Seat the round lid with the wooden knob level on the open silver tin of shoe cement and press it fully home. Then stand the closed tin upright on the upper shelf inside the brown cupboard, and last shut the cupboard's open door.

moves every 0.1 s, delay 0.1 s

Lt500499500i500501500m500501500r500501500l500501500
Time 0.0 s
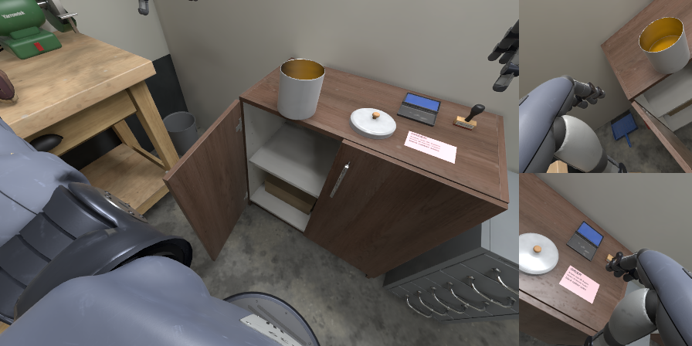C551 R595539335500600500557500582096t515488623i521606624m504606625r487607622l472604602e614525249 L457526376500600500443500418096t515512623i521394624m504394625r487393622l472396602e393517310

R502500496 L499504499501500499500t500491501i500509501m500509500r500509500l500507504
R504500491 L497510497503500497500t500488501i500513501m500512500r500512500l500508504
R506500486 L496516495504500495500t500485501i500514501m500512500r500512500
R508500483 L498521494505500494500t500487500i500512500m500512500r500512500l501507503
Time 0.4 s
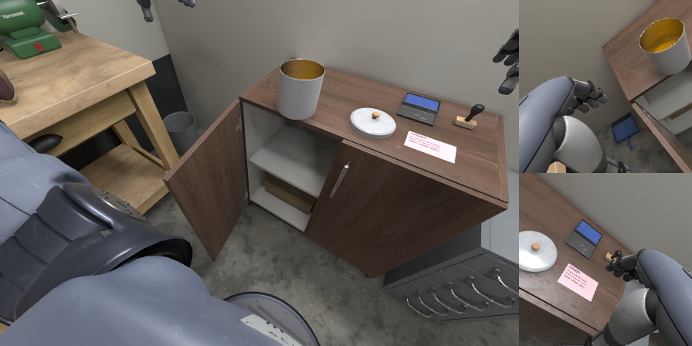C551 R597539332500600500557500582096t515488623i521606624m504606625r487607622l472604602e616526246 L457530376504600504444506418078t515500624i521408626m504405625r488405622l472403606e389527311

R510500481 L501524495505500494500t500488500i500511500m500512500r500512500l501508503
R512500478 L508525495506501494500t500487500i500511500m500512500r500512500l500515502
R516500469 L521529496506501494500t500488500i500511500m500512500r500512500l500515501e523574532
R519500463 L532529498505501495500t500499500i500501500m500501500r500506500l500507500e518546517
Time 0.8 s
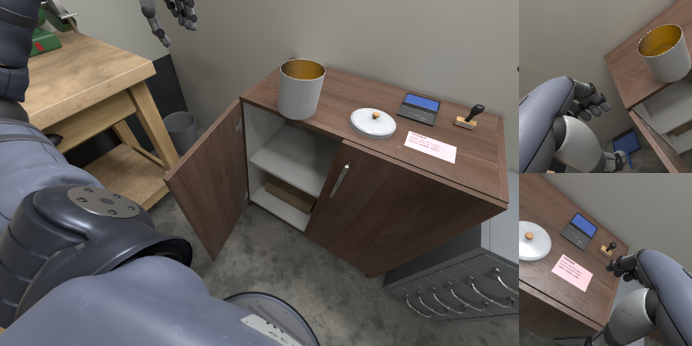C551 R603539321500600500557500582096t515488623i521606624m504606625r487607622l472604602e622528237 L461541374515598513444519419047t515484625i521422626m504421625r488420622l473420609e394558323

R518499465 L534520498503501498500t501489498i500506499m500503499r500506500l500505500
R514499470 L532511498502501499500t500498500i500503500m500505500
R512500474 L529509501501501499500t500497500i500504500m500505500e499485502
R511500478 L528508503m500500501e514501515
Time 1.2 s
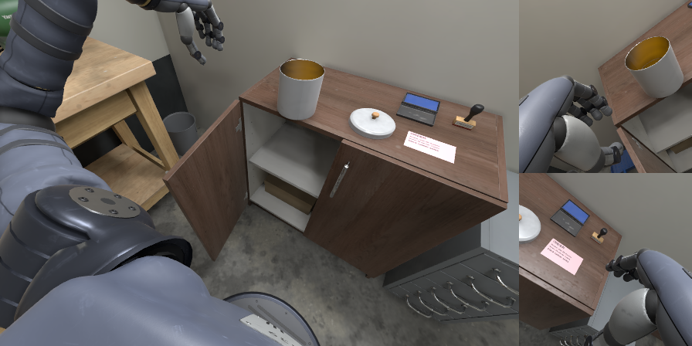C551 R608539309500600500556500583096t515488623i521606624m504606625r487607622l472604602e626531228 L474548374517597516444523421038t516479624i521426625m504425625r488426622l472424609e394559324

R510500481 L528504504500501500500t501486497i500508498m500502499
R509500482 L529503503t499500500i500500499m500501500
R509500483 L533504503500502500500t499503501i500498501m500502500
R508500485 L541505503500502501500i500496501
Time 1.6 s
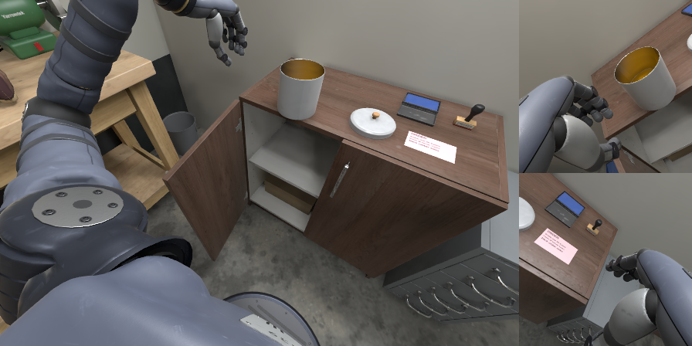C551 R613539299500600500557500582096t515488623i521606624m504606625r487607622l472604602e629533217 L489550375517597516442523422034t515476624i521428625m504427625r488426622l472424609e408563335

R505500489 L549506504500502501500
L552507505500502501500
L551507505500502501500
R499500500 L550506504500502501500
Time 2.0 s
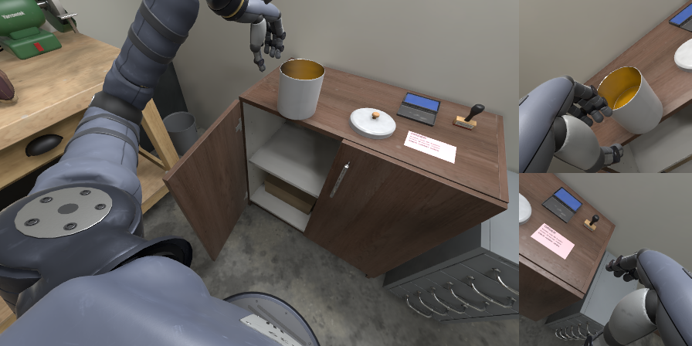C551 R615539296500600500556500583096t515488623i521606624m504606625r487607622l472604602e629534214 L508553377516598515439521423037t515479625i521427625m504427625r488426622l472424609e425566344

L550506504
L550506504500502501500
L551507504
L551506505500502501500
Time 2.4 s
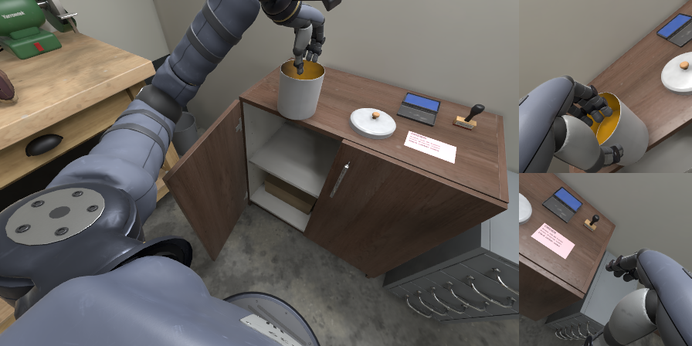C551 R614539296500600500557500583096t515488623i521606624m504606625r487607622l472604602e629534214 L530556379514598514437520425037t515479625i521427625m504427625r488426622l472424609e445567349

L550506505
L550506504501502500500
L550507504501502500500
L550507505500502501500
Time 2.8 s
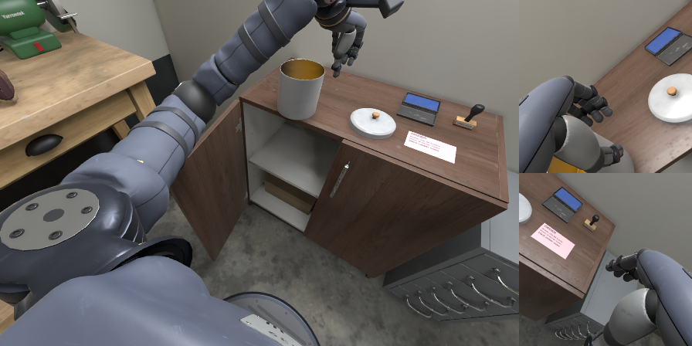C551 R614539296500600500557500583096t515488623i521606624m504606625r487607622l472604602e629534214 L553559381513598513434519427037t515479625i521427625m504427625r488426622l472424609e464565350

L549510505500502501500
L548516504
L544523504500501500500
L538532503
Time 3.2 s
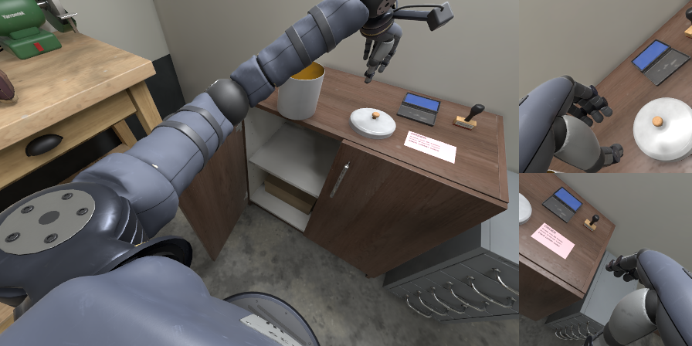C551 R614539296500600500557500582096t515488623i521606624m504606625r487607622l472604602e629534214 L574564382512599513432517428037t515479625i521427625m504427625r488426622l472424609e482562346

L531537503
L523540503e512514492
L516535502e505514494
Re500497498 L510526500500501499500e503511497
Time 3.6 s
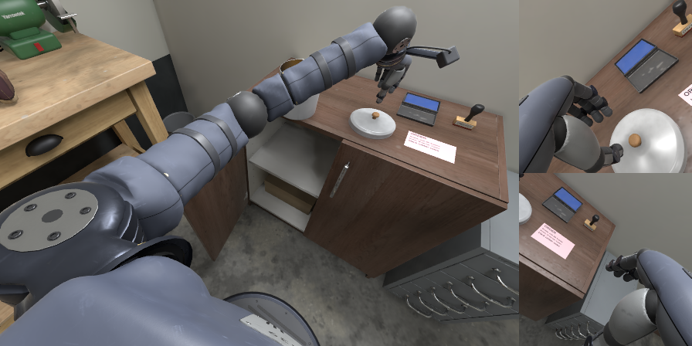C551 R614539296500600500557500583096t515488623i521606624m504606625r487607622l472604602e629534214 L588582383512599512432517429037t515479625i521427625m504427625r488426622l472424609e493567341

L505515501
hold
L500501500
hold
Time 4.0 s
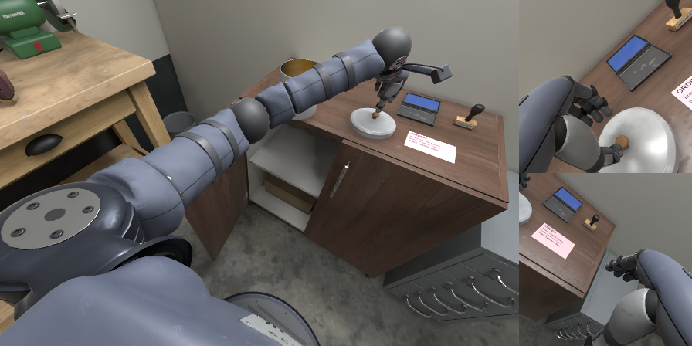C551 R614539296500600500556500583096t515488623i521606624m504606625r487607622l472604602e629533214 L589586384512598512431517429037t515479625i521427625m504427625r488426622l472424609e493569341

hold
L499506500t500493500i500505500m500505500r500505500l500504500
L498512499
L498515499t500494500i500505500m500505500r500505500l500504500
L498515500t500494500i500505500m500505500r500505500l500505500
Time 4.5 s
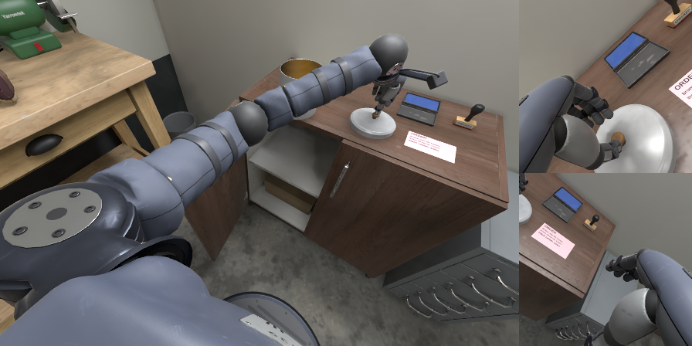C551 R614539296500600500556500583096t515488623i521606624m504606625r487607622l472604602e629533214 L589589383512598512431517429026t515473625i521432625m504431625r488431622l472428609e492571340

L499514500i500505500m500505500r500505500l500505500
L500511500t500495500i500505500m500505500r500505500l500505500
L500507500t500495500i500505500m500505500r500505500l500505500
Lt501500500i500505500m500505500r500505500l500506500
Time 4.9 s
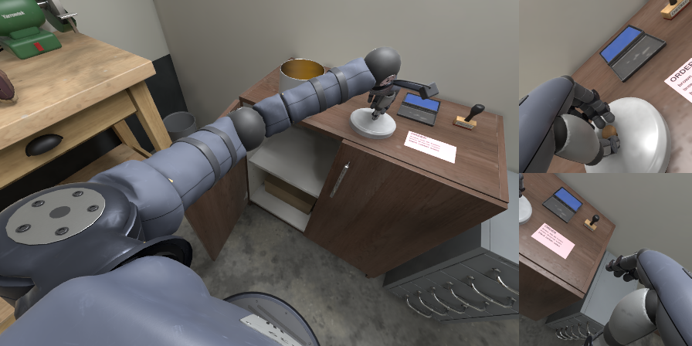C551 R614539296500600500556500583096t515488623i521606624m504606625r487607622l472604602e629533214 L589594383513598512431518429015t514468625i521437625m504437625r488437622l472434609e491574340

L500504501i500505500m500501500r500505500l500506500
Li500505500r500505500l500506500
Lt500499500i500502500m500502499r500506500l500506500
Lt501493498i500502499m500503499r500504500
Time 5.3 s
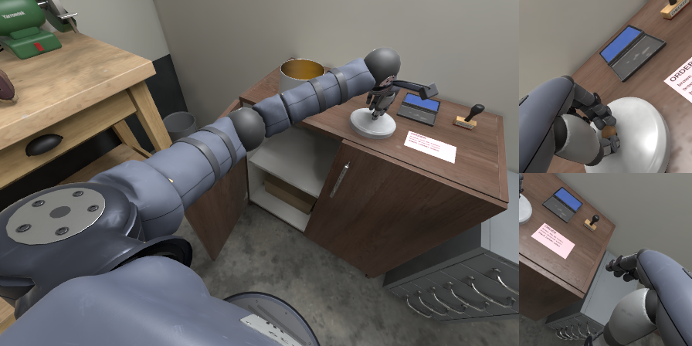C551 R614539296500600500556500583096t515488623i521606624m504606625r487607622l472604602e629533214 L589594383513598513431518429013t515468625i521442626m504439626r488444622l472443609e491574340

Lt502487496i500505497m500505498
Lt502483495i499507497m500506498
L500502501
L499497501500499501500
L498489502500498500500t502486495
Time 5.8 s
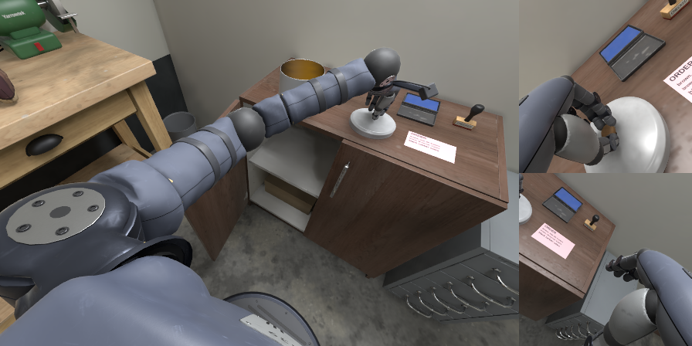C551 R614539296500600500557500583096t515488623i521606624m504606625r487607622l472604602e629533214 L589594383512598512431517429010t515465624i521442625m504439626r488446622l472445609e491574340

L497474502500496500500i500509497m501508497r500501500
L495460502500495500500t501486495
L494452501500494500500
L492451502500493500500
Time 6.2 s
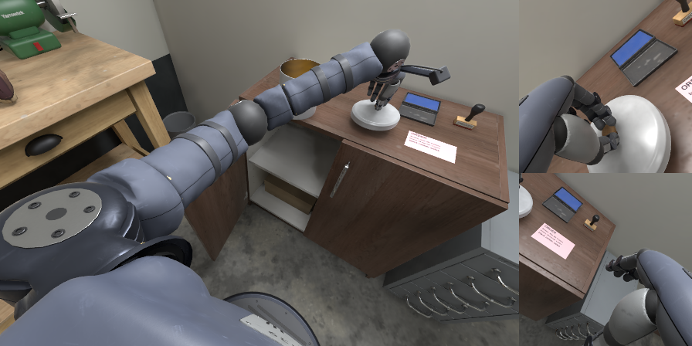C551 R614539296500600500556500583096t515488623i521606624m504606625r487607622l472604602e629533214 L587584384511599513435517426009t516465624i521443625m504439626r488447622l472445609e492569341

L489451504500493500500e503470503
R500500500 L485453506500492500500e501470503
L476459510501489500500e493475505
L467468513500488500500e486484507
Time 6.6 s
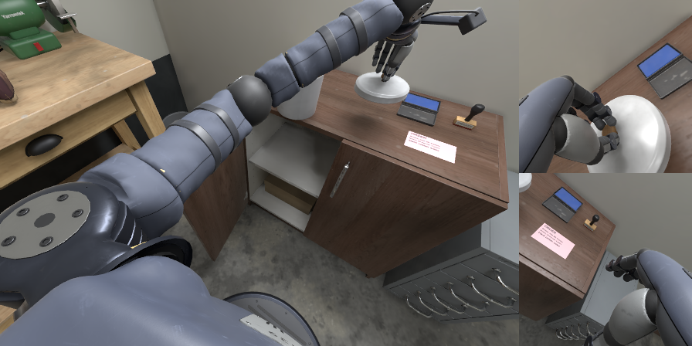C551 R614539296500600500556500583096t515488623i521606624m504606625r487607622l472604602e629533214 L581561386510598514446517418009t516465624i521443625m504439626r488447622l472445609e493554343

L460480516500487500500
L456489517500486500500
L454496518500486501500
L454500518500487501500t499486495
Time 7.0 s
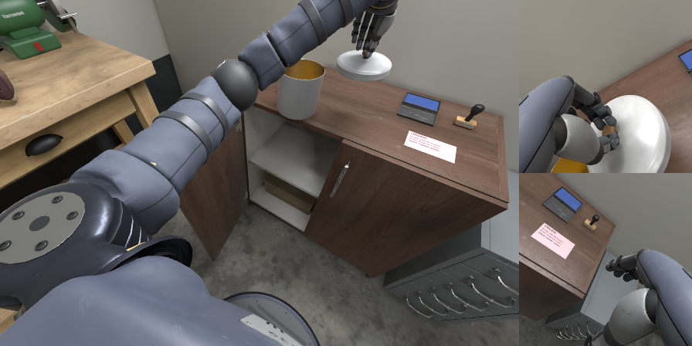C551 R615539296500600500556500583096t515488623i521606624m504606625r487607622l472604602e629533214 L563553393507598516464518408009t516465624i521443625m504439626r488447622l472445609e483553347

L454501518500487500500
L455501518500487500500
L458503517500489501500e473504505
L463506514500492501500e475502505
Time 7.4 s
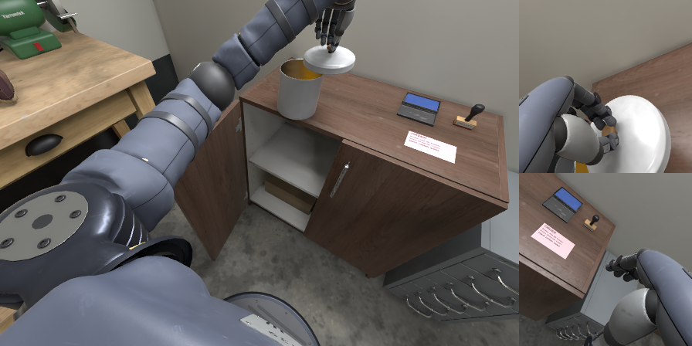C551 R615539296500600500556500583096t515488623i521606624m504606625r487607622l472604602e629533214 L545553401504598517480518404009t515465624i521443625m504439626r488447622l472445609e474555349

L473507510500495500500
L483507506
L493503503
hold
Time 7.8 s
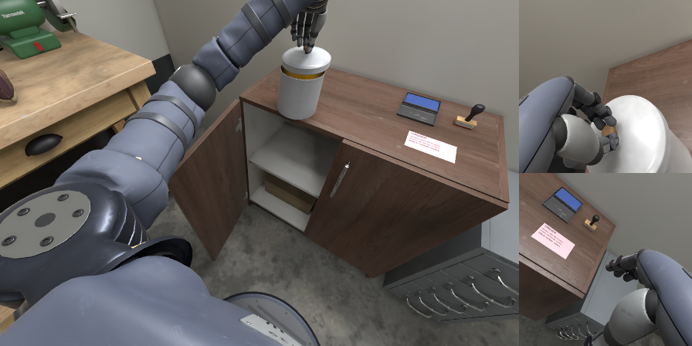C551 R615539296500600500556500583096t515488623i521606624m504606625r487607622l472604602e629533214 L533556405502598518488518402009t515465624i521443625m504439626r488447622l472445609e465558351

hold
hold
hold
L500502500499500502500
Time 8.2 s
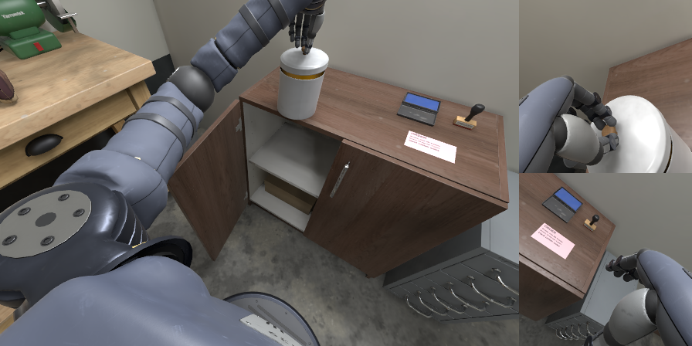C551 R615539296500600500556500583096t515488623i521606624m504606625r487607622l472604602e629533214 L532556406502598518488518402009t515465624i521443625m504439626r488447622l472445609e464558351

L500504499498500503500
L501506499498500503500
L501508500499500502500
L500509500
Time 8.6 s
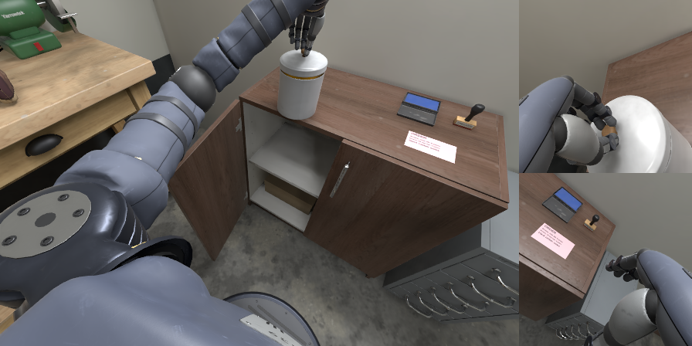C551 R615539296500600500556500583096t515488623i521606624m504606625r487607622l472604602e629533214 L532559406498599515487515402009t515465624i521443625m504439626r488447622l472445609e466558351

L500509500
L500509500
L500509500
L500509500
